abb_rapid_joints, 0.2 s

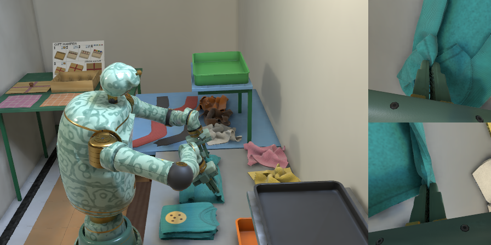R joints 97 33 -103 121 77 -95 34, 505 -106 50, 50 1 -87, 87 -1 50, 3. L joints 63 37 -55 124 100 -134 33, 479 158 73, 32 -1 -95, -94 -11 -31, 4. Torso joints 244. Base. Camera 414 -1637 1027, -1 92 -40, 100 0 -5
T_ROB_R: MoveAbsJ [97.2,33.3,-102.8,121.0,77.0,-95.3,34.4], vmax, fine, tool0;
T_ROB_R: g_MoveTo 2.5;
T_ROB_L: MoveAbsJ [62.9,37.2,-55.4,124.4,99.9,-134.1,33.4], vmax, fine, tool0;
T_ROB_L: g_MoveTo 4.0;
Set_torso [243.9];
Set_base [0.0,0.0,0.0];

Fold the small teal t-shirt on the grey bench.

T_ROB_R: MoveAbsJ [95.0,33.1,-105.5,125.8,68.9,-99.6,42.4], vmax, fine, tool0;
T_ROB_R: g_MoveTo 0.0;
T_ROB_L: MoveAbsJ [59.1,39.3,-57.7,130.9,93.5,-133.1,41.9], vmax, fine, tool0;
T_ROB_L: g_MoveTo 3.2;
Set_base [0.0,0.1,0.0];
